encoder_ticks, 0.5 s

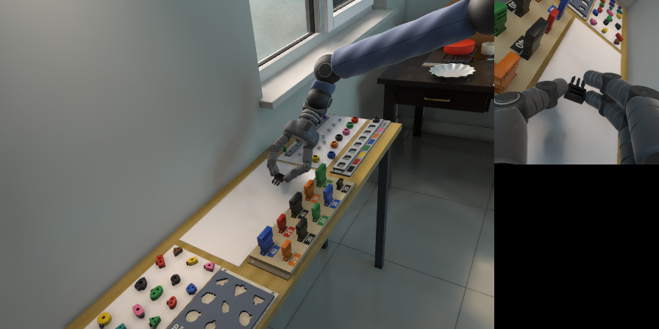R joints 47 55 -65 70 -55 37 73, 793 -377 83, 12 83 -55, 86 19 48, 21, tips 0 -23 177, 15 18 177, -15 22 178. Torso joints 869. Base. Camera 304 387 691, 53 -66 -53, -83 -54 -16
2584,2674,1311,2848,1425,2468,2884,21,0,-23,177,15,18,177,-15,22,178,869,0,0,2048

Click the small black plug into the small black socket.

2579,2827,1309,3162,1480,2139,2653,6,0,-21,175,15,19,177,-15,19,177,869,0,0,2048
